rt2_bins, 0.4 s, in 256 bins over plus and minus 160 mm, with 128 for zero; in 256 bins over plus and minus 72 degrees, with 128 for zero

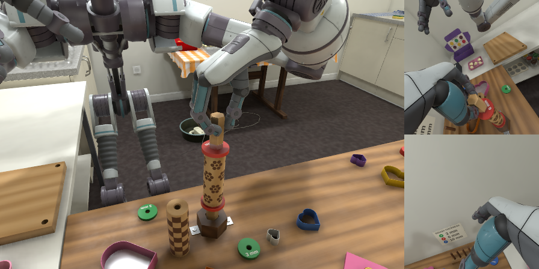R 652 -78 467, 35 69 -63, 90 -43 4, 119, tips 21 -14 152, 30 130 154, 6 130 155. L 638 174 301, 1 0 -100, -13 99 0, 16, tips 22 -40 153, 34 -80 155, 9 -73 152. Camera 1022 5 539, -80 28 -54, 32 95 1

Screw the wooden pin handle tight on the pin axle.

0 128 128 128 128 128 128 0 128 128 128 128 128 128 128 128 128 128 128 128 128 127 105 218 126 136 130 129 120 130 128 128 128
